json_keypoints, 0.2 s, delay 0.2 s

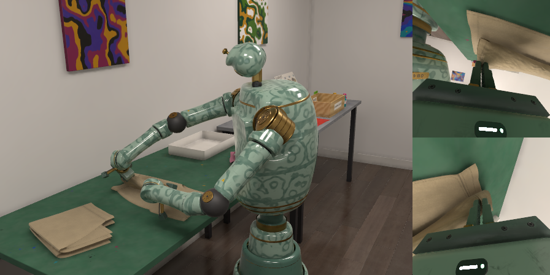R 616 -354 65, 5 -75 -66, 64 -48 60, 7. L 362 -34 71, -55 -68 -49, 78 -62 -1, 4. Base. Camera 443 1526 764, -11 -96 -27, -99 13 -3
{"right": {"points": [609.8, -263.4, 144.1, 607.6, -347.2, 57.2, 625.0, -360.1, 73.3]}, "left": {"points": [428.0, 46.9, 130.3, 371.9, -42.0, 71.2, 352.9, -26.8, 71.4]}, "base": [0.0, 0.0, 0.000]}

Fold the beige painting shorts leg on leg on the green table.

{"right": {"points": [609.4, -274.5, 156.1, 598.9, -360.1, 71.5, 617.2, -373.7, 87.5]}, "left": {"points": [412.8, 20.6, 158.4, 353.6, -68.7, 103.4, 338.0, -56.2, 103.6]}}
